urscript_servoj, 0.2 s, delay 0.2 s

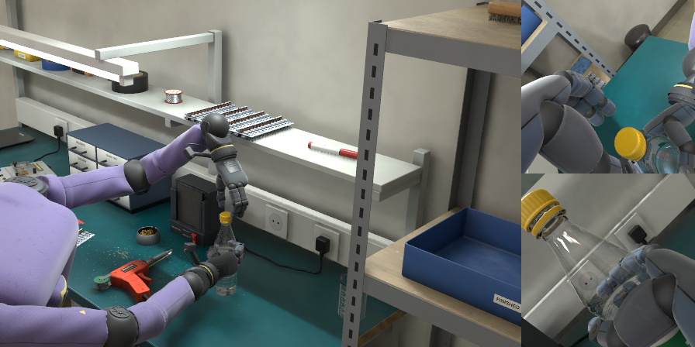R joints 88 -16 -93 52 133 12 30, 606 305 109, -11 99 -7, 99 11 1, 22, tips 18 22 103, 26 60 105, 7 60 105. L joints 97 44 -43 83 90 -95 -20, 620 276 235, -1 1 -100, -55 83 1, 52, tips 17 -6 106, 26 -74 106, 7 -74 106. Torso joints 157. Camera 637 -1267 937, 3 93 -37, 100 -3 3
servoj([1.5298, -0.2876, -1.6313, 0.9005, 2.3231, 0.2142, 0.5223]) # right
rq_move(188) # right
set_thumb([0.018, 0.022, 0.103]) # right
set_index([0.026, 0.060, 0.105]) # right
set_middle([0.007, 0.060, 0.105]) # right
servoj([1.6966, 0.7650, -0.7510, 1.4402, 1.5747, -1.6603, -0.3474]) # left
rq_move(94) # left
set_thumb([0.017, -0.006, 0.106]) # left
set_index([0.026, -0.074, 0.106]) # left
set_middle([0.007, -0.074, 0.106]) # left
set_torso([0.157])

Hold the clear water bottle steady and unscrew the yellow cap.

servoj([1.5197, -0.2850, -1.6297, 0.8993, 2.3160, 0.2106, 0.5236]) # right
rq_move(234) # right
set_thumb([0.018, 0.051, 0.093]) # right
set_index([0.026, 0.035, 0.092]) # right
set_middle([0.007, 0.047, 0.100]) # right
servoj([1.6456, 0.7752, -0.7530, 1.4816, 1.5613, -1.6216, -0.3378]) # left
rq_move(128) # left
set_thumb([0.017, -0.008, 0.106]) # left
set_index([0.026, -0.066, 0.106]) # left
set_middle([0.007, -0.066, 0.106]) # left
